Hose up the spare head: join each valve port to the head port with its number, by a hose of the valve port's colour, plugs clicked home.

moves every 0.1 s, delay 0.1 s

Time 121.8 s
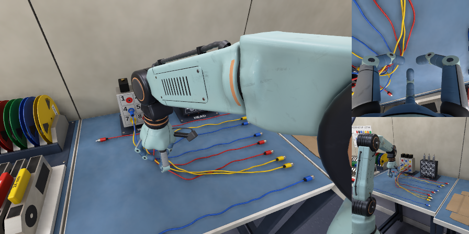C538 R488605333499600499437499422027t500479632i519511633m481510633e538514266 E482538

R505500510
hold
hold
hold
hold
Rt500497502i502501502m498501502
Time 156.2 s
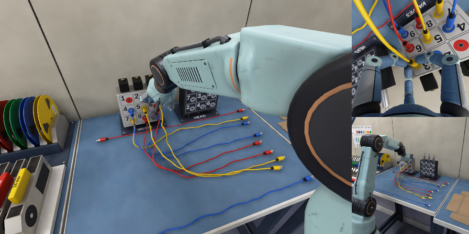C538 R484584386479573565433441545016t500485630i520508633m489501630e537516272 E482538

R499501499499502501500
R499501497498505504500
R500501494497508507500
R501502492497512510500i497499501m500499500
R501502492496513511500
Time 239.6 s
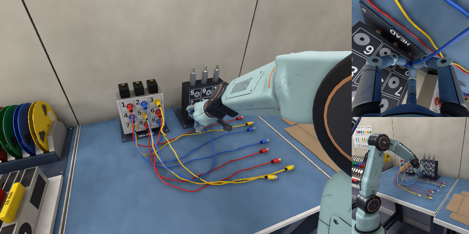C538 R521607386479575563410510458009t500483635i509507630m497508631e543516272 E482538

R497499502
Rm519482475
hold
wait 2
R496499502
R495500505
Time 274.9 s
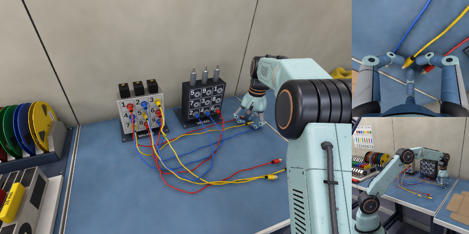C538 R579620393505600502454501589026t500479632i518511633m481511633e559541308 E482538

R495503499
R497504499
Rt500500501
Ri501500500
hold
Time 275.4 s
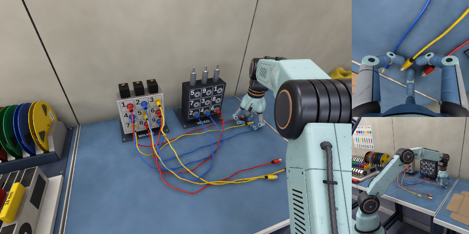C538 R578621393505600502454501589026t500479633i517511632m481511633e558541308 E482538

hold
Rt500505500i496498501m504497500
hold
Rt500505500m504497500
Rt500504500i495497500m505497500
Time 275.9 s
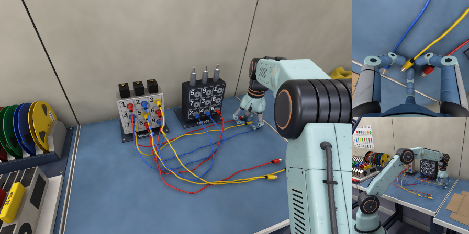C538 R578621393505600502454501589021t500482633i516510633m484509633e558541308 E482538

Rt500501498i497498498m503499498
Rt500510492i486492489m514492489
Rt500519485i477486477m524486477
Rt500522483i474484473m526484473
Ri478484477m521484477
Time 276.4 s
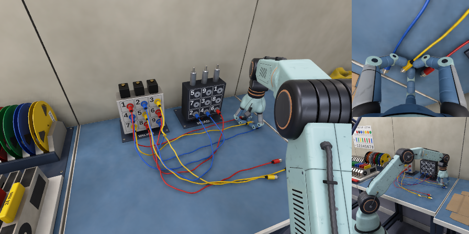C538 R578621393505600502454501589009t500485630i508508629m494508629e558541308 E482538

Rt500519488i481486481m516485482
Rt500515491i484488486m512487487
hold
Rt500516490
R500497500t500514492i486489488m510488489
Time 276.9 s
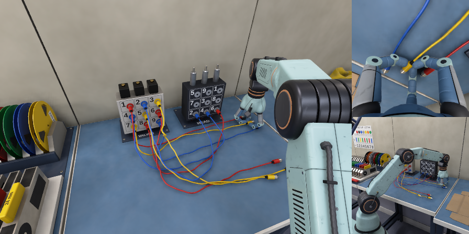C538 R578621393505600502454501589008t500486631i508508630m495509629e558541308 E482538

R500487500t500512494i489490491m507490492
R497476498501497500500t500510495i492492493m505491494
R489471493503490499500t500509496i493493495m504492496
R481471488504483498500t500508496i494493496m502493496
R476473485505478497500t500508496i495494496m502493497
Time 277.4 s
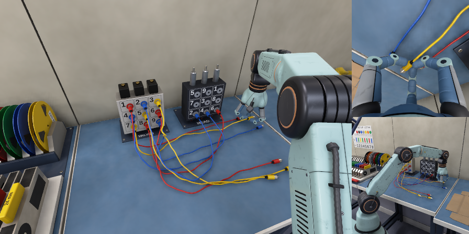C538 R576613392506600504448499585009t500485632i508508630m495509630e556537304 E482538

R474476484506475497500t500508496i495494496
R473478484506474497500
R472480484507474496500t500509495i494493495m503493496
R472482485507474496500m504492495
R472484486506474497500
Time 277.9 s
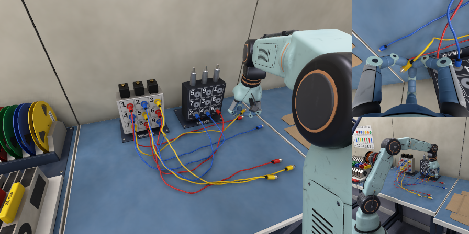C538 R562599384507598519415496553009t500485633i508508631m494509631e549523286 E482538

R472488488506475497500
R472491490506475497500m504493496
R471494491506474497500
R471497492506474497500
R471499493506474497500
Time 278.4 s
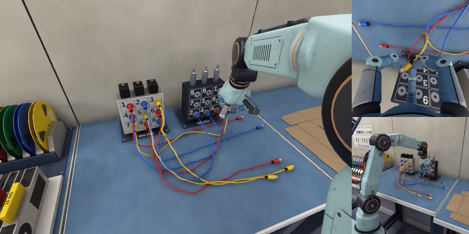C538 R544593377500594534400500500009t500485633i508508631m494508631e545515270 E482538

R471501494507475497500
R470503496507475497500
R471506501505477497500
R476510509504483498500
R483514515503489499500
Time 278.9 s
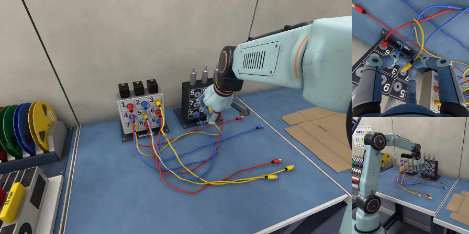C538 R529594376489590542409508459009t500485633i508508631m494508631e544514266 E482538

R490512515501495500500
R495508511
R498505506
R500502503
R500500501
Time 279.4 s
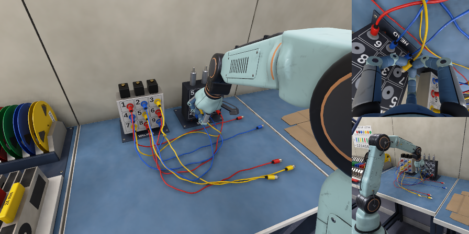C538 R524599382486589543414510451009t500485633i508508631m494508631e543516273 E482538

R500500500
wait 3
R499501505502497499500
R498501509503494498500t500508496i495494497m502494497
R497501509502495498500t500507497i497495498m501494498
R497500507t500507496i497495497
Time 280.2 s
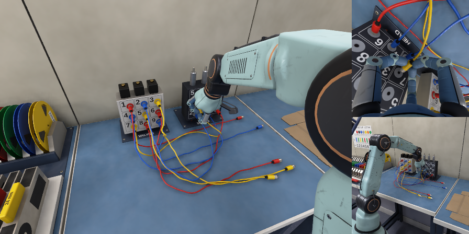C538 R523600385485588544416513447009t500484633i508508631m494508631e543517275 E482538

R498501505t500508496i496495497
R498500504
R498498503502501501500i495494496m502494497
R498496503503502502500t500509495i494493495m503493496
R498494502504502503500t500510494i493493494m504493495
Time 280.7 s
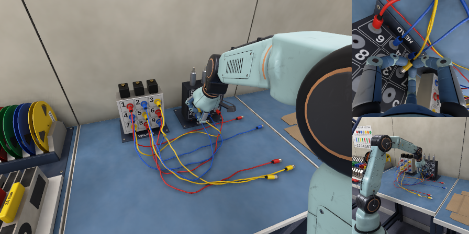C538 R522600387485588545417514446009t500485634i509508632m494509631e543518276 E482538

R498494501505502504500i492493494
R498494501506503504500
R498494502506503504500
R497494502507503505500
R498494502507504505500
